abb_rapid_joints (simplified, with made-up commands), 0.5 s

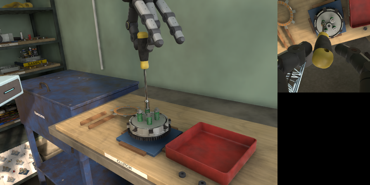R joints -5 20 -4 97 1 63 59, 698 25 308, 0 0 -100, 52 -85 0, 42, tips 0 -34 176, 30 124 157, 0 31 178, -30 124 157. Torso joints 498. Camera 723 -590 371, -7 94 -32, 100 5 -7
MoveAbsJ [-5.3,19.6,-3.9,97.2,1.5,63.3,59.5], v10, fine, tool0;
g_MoveTo 41.5;
Set_thumb [0.0,-33.6,175.5];
Set_index [30.3,124.4,156.8];
Set_middle [0.0,31.3,178.1];
Set_ring [-30.3,124.3,157.0];
Set_torso [497.8];

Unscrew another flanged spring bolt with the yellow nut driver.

MoveAbsJ [-12.7,19.9,-13.1,97.2,4.7,63.6,107.5], v80, fine, tool0;
Set_thumb [0.0,-33.3,175.5];
Set_index [30.3,124.1,157.3];
Set_middle [0.0,31.9,178.1];
Set_ring [-30.3,124.4,156.9];
